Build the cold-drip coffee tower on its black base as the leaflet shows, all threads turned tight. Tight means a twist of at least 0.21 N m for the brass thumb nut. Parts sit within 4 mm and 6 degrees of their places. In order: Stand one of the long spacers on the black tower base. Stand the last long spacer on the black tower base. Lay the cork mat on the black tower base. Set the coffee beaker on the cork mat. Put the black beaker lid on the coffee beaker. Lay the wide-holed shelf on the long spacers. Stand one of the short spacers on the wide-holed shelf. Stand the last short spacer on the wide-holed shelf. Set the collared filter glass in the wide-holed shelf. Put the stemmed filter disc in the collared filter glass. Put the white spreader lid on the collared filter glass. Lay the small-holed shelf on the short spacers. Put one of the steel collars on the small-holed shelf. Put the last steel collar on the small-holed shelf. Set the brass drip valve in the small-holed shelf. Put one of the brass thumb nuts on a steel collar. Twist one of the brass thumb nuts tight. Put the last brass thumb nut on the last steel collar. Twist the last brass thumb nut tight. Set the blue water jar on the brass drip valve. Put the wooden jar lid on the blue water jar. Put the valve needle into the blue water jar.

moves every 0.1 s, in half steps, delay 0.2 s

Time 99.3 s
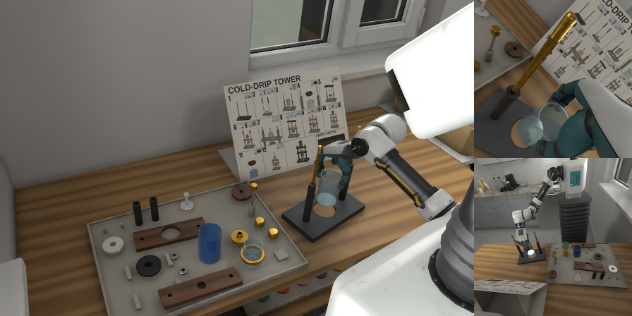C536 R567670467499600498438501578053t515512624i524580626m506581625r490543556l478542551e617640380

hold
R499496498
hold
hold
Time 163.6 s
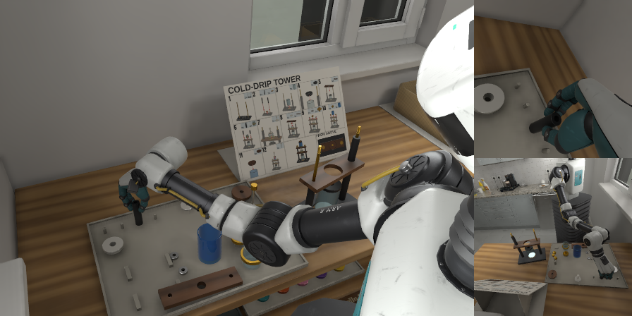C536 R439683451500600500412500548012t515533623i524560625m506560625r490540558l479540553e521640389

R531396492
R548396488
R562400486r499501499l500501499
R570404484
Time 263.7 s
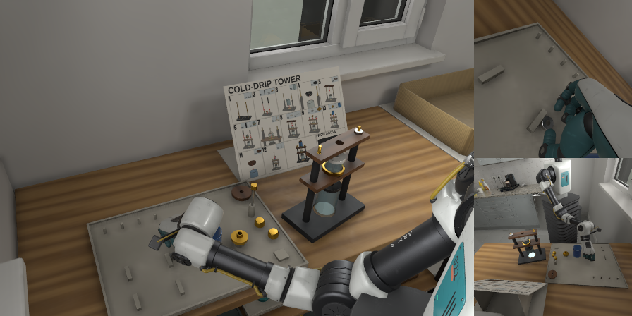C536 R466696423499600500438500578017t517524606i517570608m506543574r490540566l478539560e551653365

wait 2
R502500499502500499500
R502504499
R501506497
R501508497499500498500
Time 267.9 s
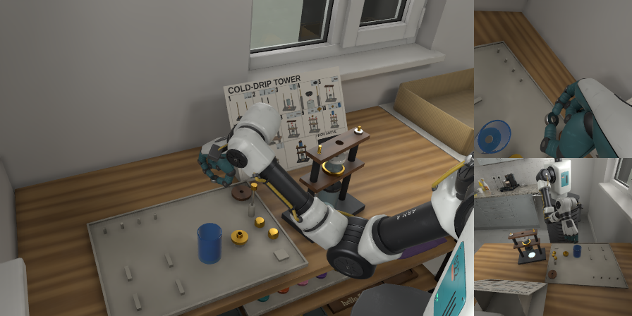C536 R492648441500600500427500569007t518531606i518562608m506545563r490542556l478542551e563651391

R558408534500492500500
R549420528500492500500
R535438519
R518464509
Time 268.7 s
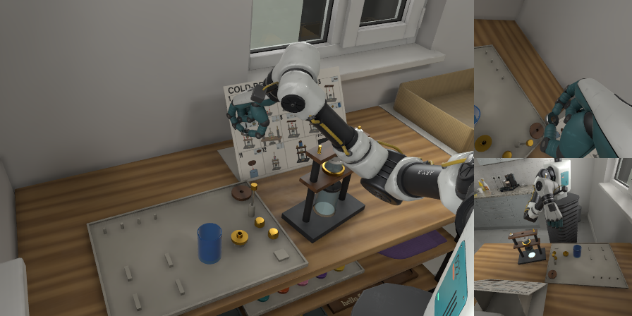C536 R508624450500600501423499564007t518531606i518562608m506545563r490542556l478542551e584631423

hold
B499500499
B495499489
B486498472
B477497456
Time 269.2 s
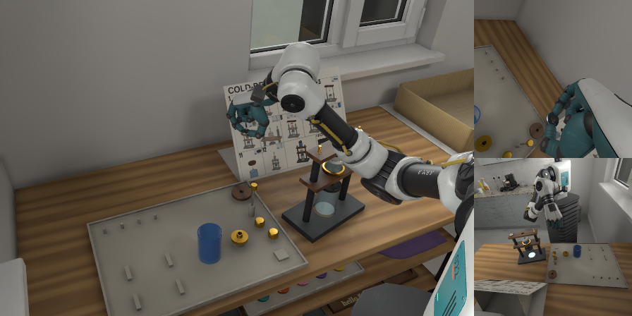C536 R508625451500600500423500564007t518531606i518562608m506545563r490542556l478542551e585631423

B471497446
B470497444
B475497452
B483498467
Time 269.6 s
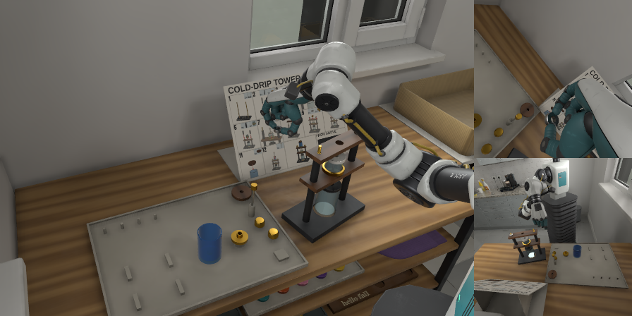C536 R532625456500600501431500572007t518531606i518562608m506545563r490542556l478542551e607630420

hold
hold
hold
hold
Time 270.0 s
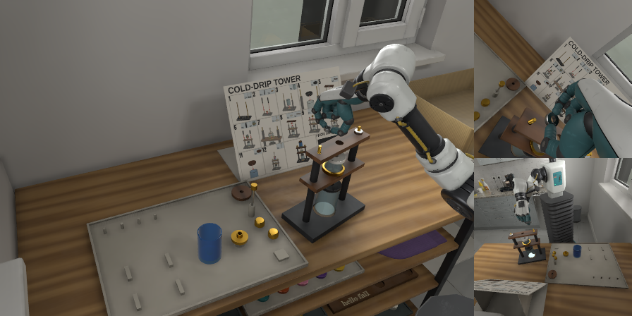C536 R556624456499600501439499579007t518531606i518562608m506545563r490542556l478542551e623631414

hold
hold
hold
hold
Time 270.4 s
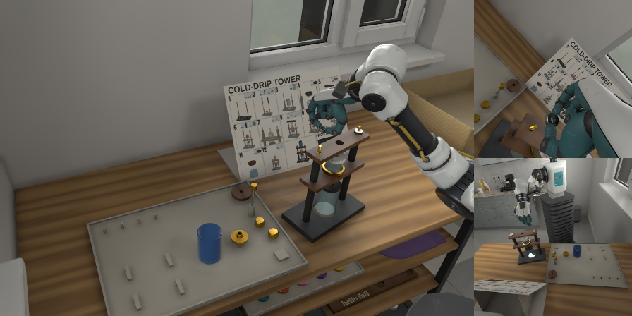C536 R553625457500600500438500579007t518531606i518562608m506545563r490542556l478542551e623631414

hold
hold
hold
R497516495
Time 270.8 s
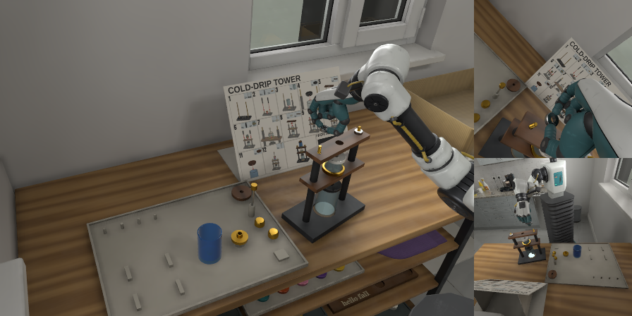C536 R554625457500600501438499579007t518531606i518562608m506545563r490542556l478542551e623631414

R494536492500498500500
R492548493
R496538495
R499522498
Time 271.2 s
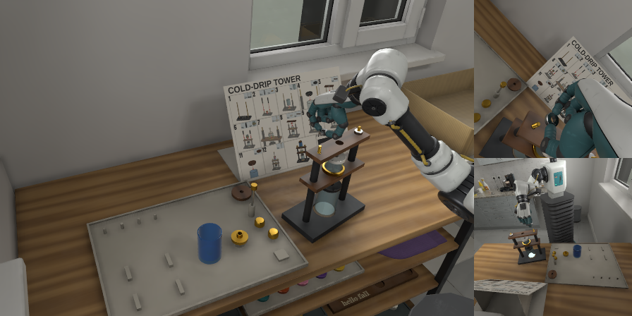C536 R553628456500600500438500578007t518531606i518562608m506545563r490542556l478542551e624633412

hold
hold
R498496496
hold
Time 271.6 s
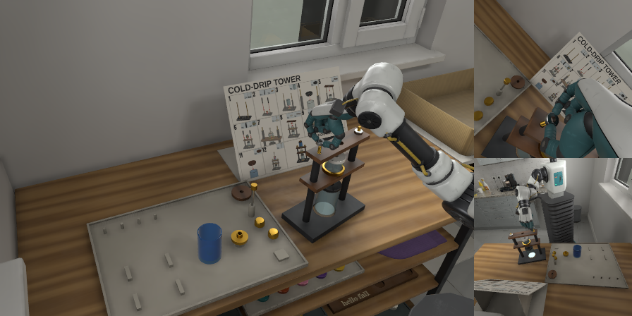C536 R553634456500600500438500578007t518531606i518562608m506545563r490542556l478542551e625635410

R498498496
R501502497
R501506497
R501508497
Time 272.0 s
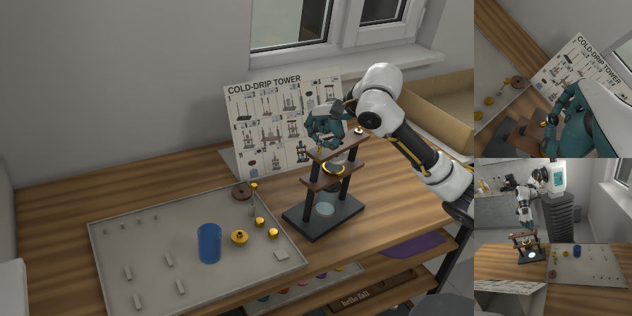C536 R553634456500600500438500578007t518531606i518562608m506545563r490542556l478542551e625635410

R498508496
R498508496
R498508496
R499508498
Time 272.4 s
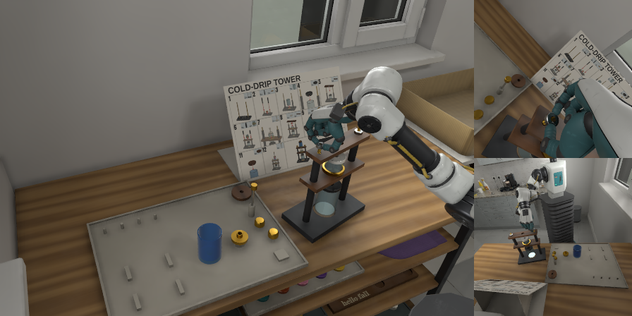C536 R553636456500600500438500578007t518531606i518562608m506545563r490542556l478542551e627636409

R499508498t498503498r500501500
R498508496
R498508496
R498508496
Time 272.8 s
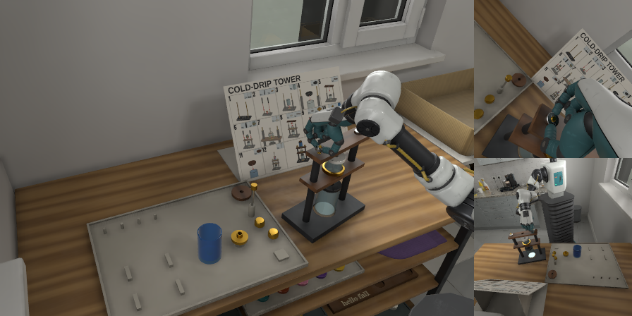C536 R553638456500600500438500578007t517531606i518562608m506545563r490543556l478542551e627637408

R499506498
hold
hold
hold
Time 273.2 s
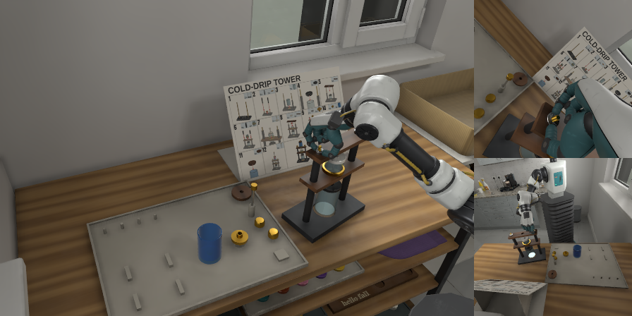C536 R553640456500600500438500578007t517531606i518562608m506545563r490543556l478542551e628638407

hold
hold
R498500496
hold
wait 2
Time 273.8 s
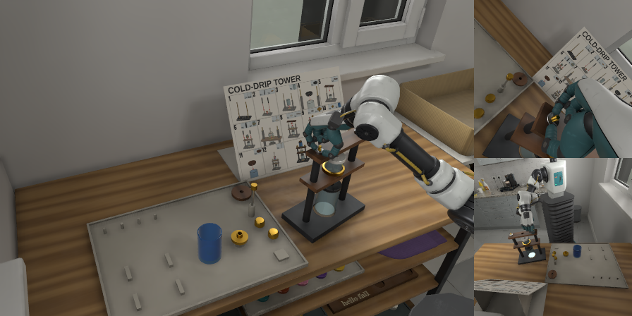C536 R553640456500600501438499578007t517531606i518562608m506545563r490543556l478542551e628638407

R499498498t500502499i500496498
Rt500501500i500499500
R499496498t500498500i500502500
R499494498t500495501i500504500
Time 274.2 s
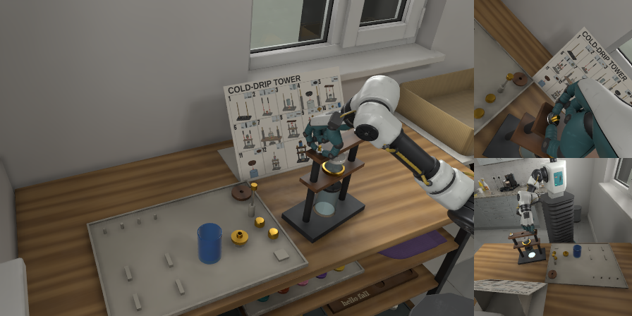C536 R553640456500600500438499578007t517531606i518562608m506545563r490543556l478542551e628638407

R499484498t499493499i499509500m500499503r500499502l500499501
R498470496t500493500m500499506r500500504l500500503
R498450496t500497500i499504500m500500506r500498505l500499503
R496438497m500500506r500499503l501497504
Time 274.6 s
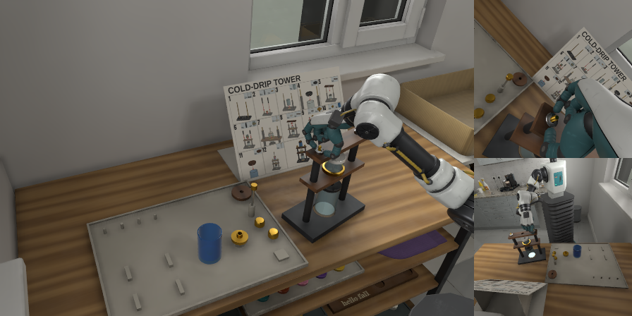C536 R553639456500600500438500578016t516525606i517569608m506544565r490542557l478541552e628637408

R497436499m500500505r500500502l501498504
R499444498497500499500r500500502l501499503
R499464498m500500502r500500502
Rr500500502l500500502
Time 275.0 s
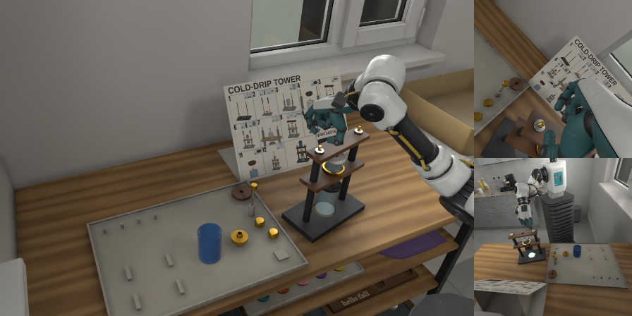C536 R553630456500600500438499578019t516523607i517571608m506544572r490541561l478539556e624634412

Rr500500502
hold
Rr500499501
Rt501500501i500501502m500500501
R498496496t501495508i500508510m499500512
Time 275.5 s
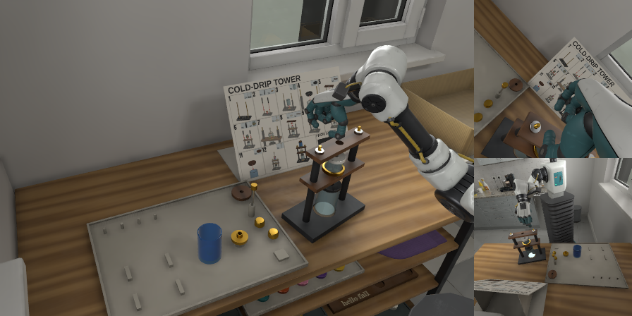C536 R553626456500600499438501578019t516523607i517571608m506544574r490541565l478539559e622632413

Rt502482516i502521516m499510532
Rt499473515i503529512m499539546r500500501
Rt500472507i505524504m501559536
Rt498482501i503509501m501550517
Rt498492499i504502501m501524502
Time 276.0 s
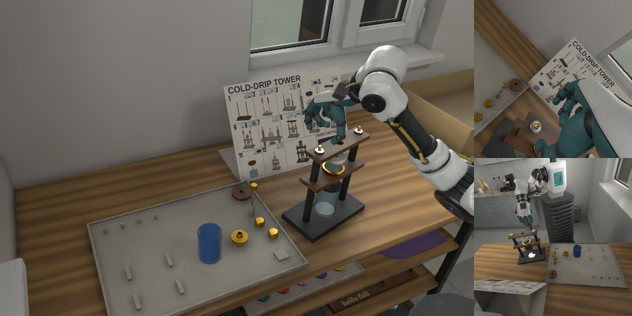C536 R553626456500600499438501578041t518511620i517588623m505548599r490541565l478539559e622632413

Ri503501500m501509499
Rt499499500
Rm500502500
R489506492t500511501i500489500m500488500
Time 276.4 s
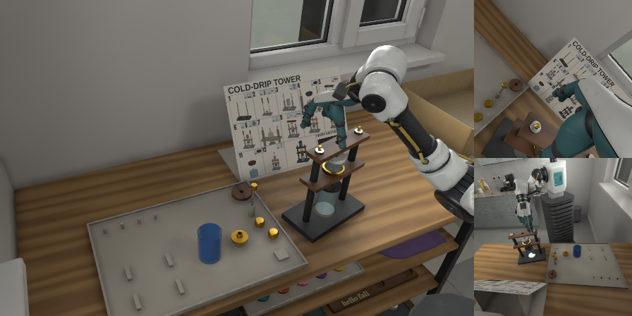C536 R553626456500600499438501578096t515488623i523603625m506604625r490541566l478539559e622632413

R473522484t500512501
R449542478t500514501i500489500m500488500
R432558468t500512500i500489500m500488500
R420570463t500505500i500499500m500496500
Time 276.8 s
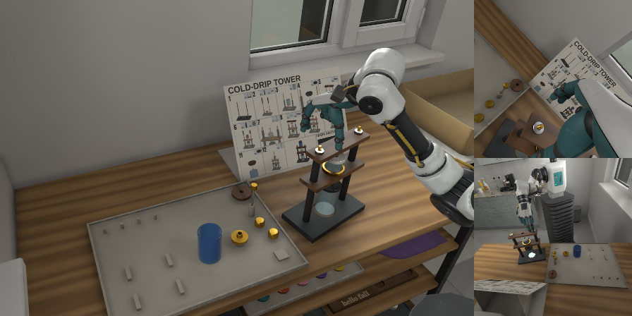C536 R551628455500600499438501578083t515497624i523594626m506596625r490541566l478539559e617635411

R417574460502500499500t500505500i500497500m500498500r500500499
R415576461t500504500i500496500m500495500r500499500
R417578460i500496500m500495500
R417578460t500503500i500496500m500495500
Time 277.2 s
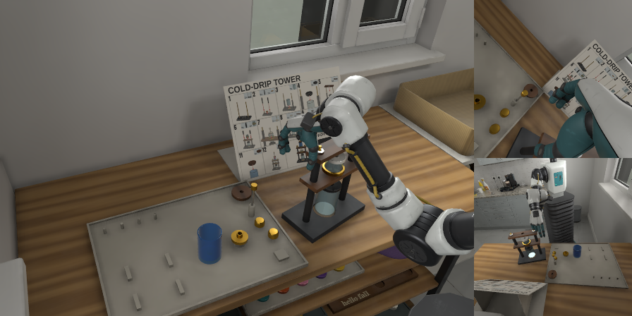C536 R539639450500600499438501578067t515506624i524588626m506588625r490541566l478539559e595647394

R417578460t500504500m500499500
R419580461t500499500i500501500r500501500
R425584463t500504500i500498500m500497500r500501499
R439588469t500499500i500499500m500499500r500501500
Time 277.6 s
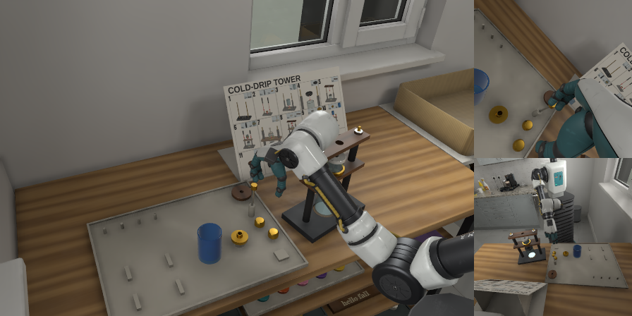C536 R520656442500600499438501578056t515511625i523583626m506583625r490540566l478539559e581651376

R457590479
R478584486r500500501
R493568494
R499542498
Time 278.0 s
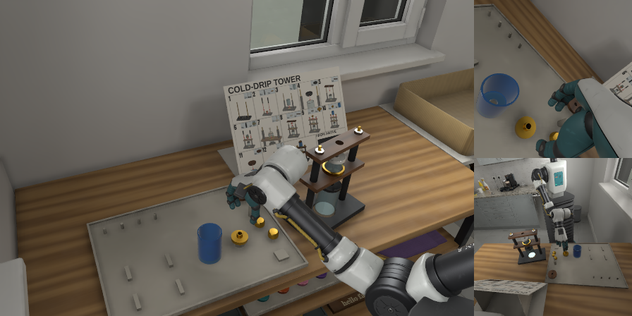C536 R507674436501600499438501578055t515512625i523582626m506582625r490541566l478539559e576652366

R501520497
hold
hold
hold
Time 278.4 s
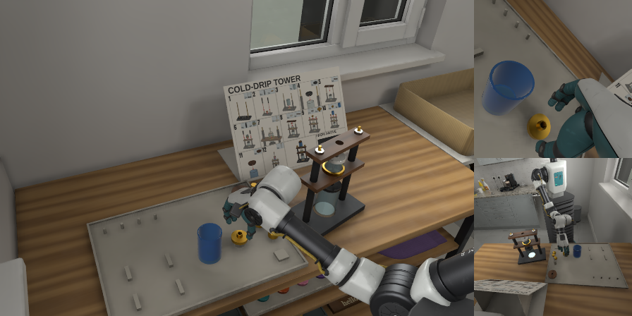C536 R506684436500600500438501578056t515511625i523582626m506582625r490541566l478539559e578653364

hold
hold
R502494499
hold
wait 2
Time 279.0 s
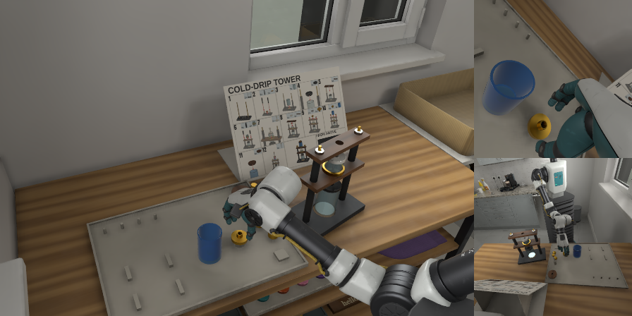C536 R506684436500600500438500578056t515511625i523582626m506582625r490541566l478539559e578654364

R499514498
R499532498503500501500
R501538497
R501530497
R501516497
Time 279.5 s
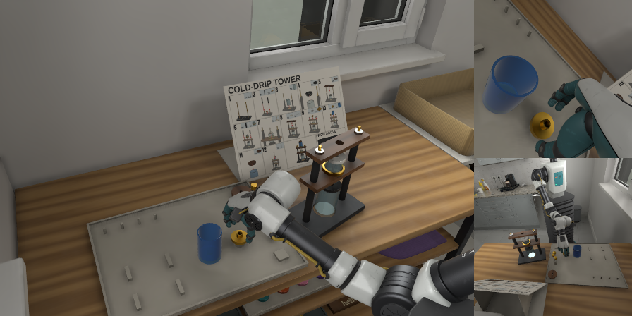C536 R506688436500600500438500578056t515511625i523582626m506582625r490541566l478539559e579654364

hold
hold
Rt500506500i500494500m500494500
Rt500512500i500488500m500488500
Rt500512500i500489500m500489500
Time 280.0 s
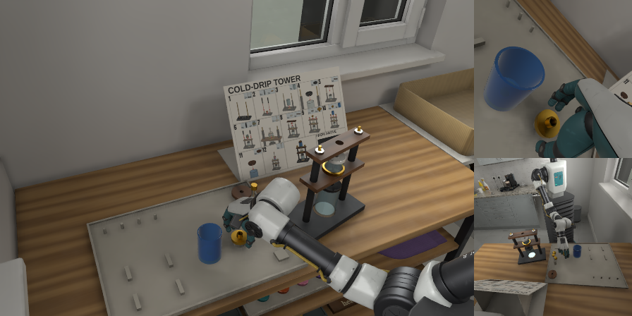C536 R506692436500600501438499578056t515511625i523582626m506582625r490541566l478539559e580654363

Rt500503499i500498499m500498499r500500499
Rt500506499i500498499m500499499r500500497l501501498
Rt501511498i499496499m500497498
Rm500496499r500500497l501501497
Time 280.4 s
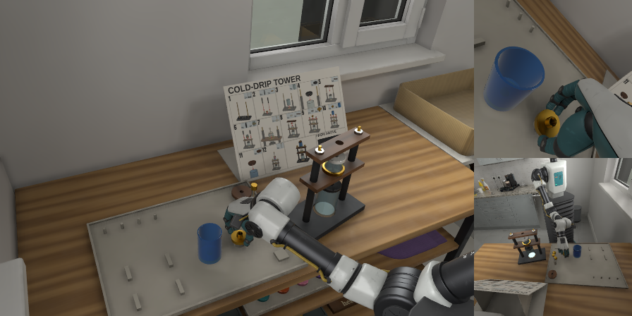C536 R506692436500600501438499578040t515519624i524574625m506573625r490541566l478539559e580654363

Rt501511498i499493499m500494499r500500497
Rr500500497l500500498
Rr500500497l500500498
R501496497r500500497l500500498
hold
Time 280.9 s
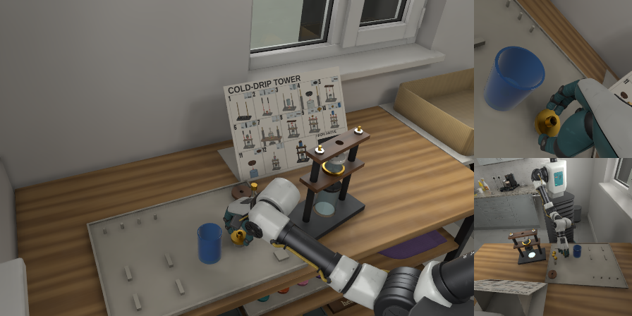C536 R506692436500600501438499578037t515520624i523573625m506572625r490541561l479540556e580655363

R501486497r500501497l500501498
R501468497
R499442498
R499416498r500501499l500501499
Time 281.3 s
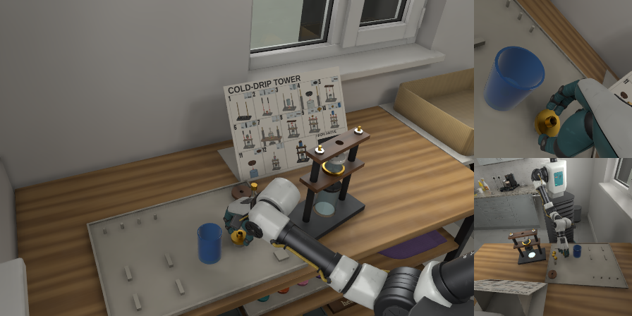C536 R507692436500600501438499578037t515520624i523573625m506572625r490540559l479540553e580655363

R501396497
R502384499500498500500
R510384502r499501499l500500499
R520384506499496498500
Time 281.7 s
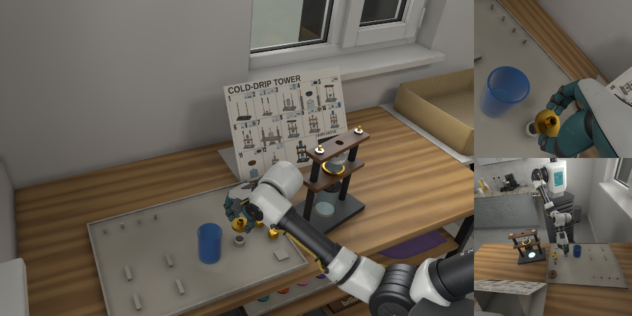C536 R507677436500600501438499578037t515520624i523573625m506572625r490542557l478542552e577653364

R537390513
R552396520500496500500
R568406527500496500500
R579418531500496500500
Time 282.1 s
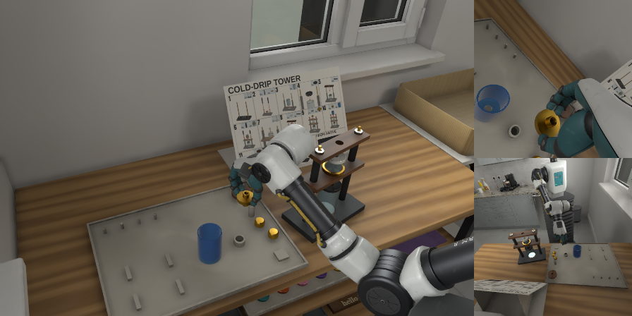C536 R510656437500600501436500577037t515520624i523573625m506572625r490543556l478542551e573649370

R587428534499496498500
R591434537497496499500
R592434536498496501500
R592436536500496500500
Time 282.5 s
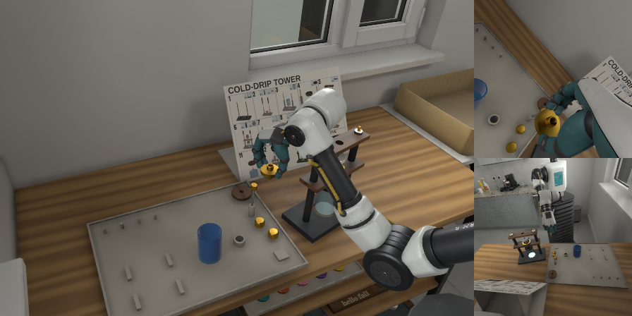C536 R525640444500600501434499575037t515520624i523573625m506572625r489543556l478542551e581647385

R590438535500496500500
R582442532500496500500
R573448527
R559456521500498500500
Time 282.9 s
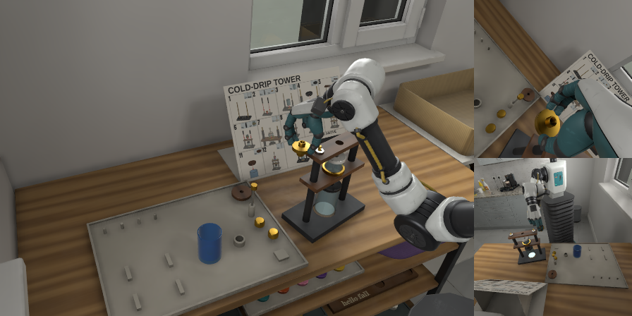C536 R543629452500600500432500573037t515520624i523573625m506572625r489543556l478542551e603640405

R542468513498498501500
R520480504
hold
hold
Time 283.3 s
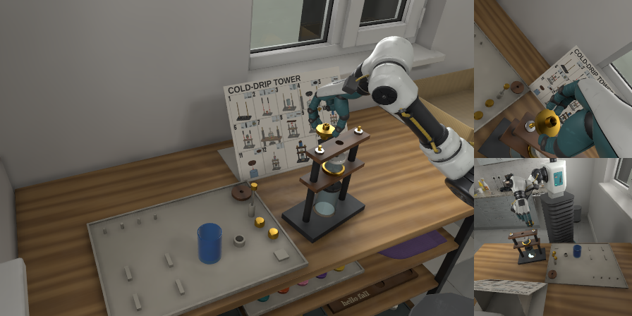C536 R555621457500600500431500572037t515520624i523573625m506572625r489543556l478542551e629624417

hold
hold
R500496500
B501499497
